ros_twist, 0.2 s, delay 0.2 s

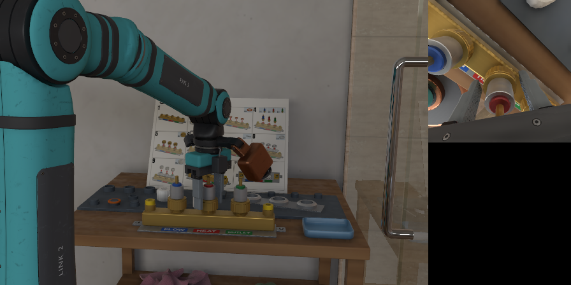R 528 -291 65, 0 0 -100, 64 -77 0, 57. Camera -603 -155 421, 97 -13 -19, -13 -99 1

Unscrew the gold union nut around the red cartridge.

twist: {linear: {x: -0.001, y: -0.001, z: -0.002}, angular: {x: 0.01, y: -0.02, z: -0.22}}
gripper: {position: 0.056}
